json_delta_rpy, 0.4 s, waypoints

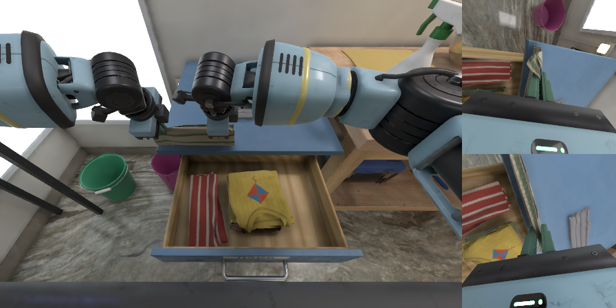R 578 29 213, 40 1 -92, 92 0 40, 11. L 574 194 214, 40 0 -92, 92 1 40, 3. Base. Head 0 52. Camera 207 0 571, 62 0 -79, 0 -100 0

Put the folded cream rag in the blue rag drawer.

{"right": {"position": {"x": -17.0, "y": 0.5, "z": 7.5}, "rotation": {"roll": -0.2, "pitch": 4.3, "yaw": 10.4}, "grip": 0.05}, "left": {"position": {"x": -46.2, "y": -1.9, "z": 6.7}, "rotation": {"roll": -0.2, "pitch": 4.5, "yaw": 10.4}, "grip": 0.05}, "base": {"forward": -0.1, "left": 0.0, "turn_left": 0.0}}
